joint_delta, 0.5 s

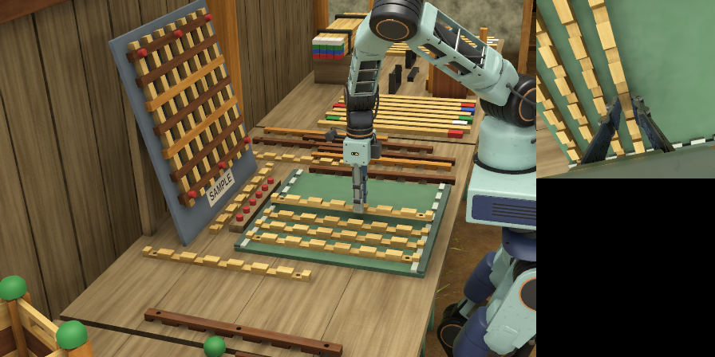R joints 134 -50 121 133 72 44 -68, 373 -31 53, 0 1 -100, 0 -100 -1, 21. Torso joints 386. Base. Camera -4 1531 873, 33 -84 -42, -94 -34 -6

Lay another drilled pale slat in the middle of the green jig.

R505495507500509496493490 B500500500
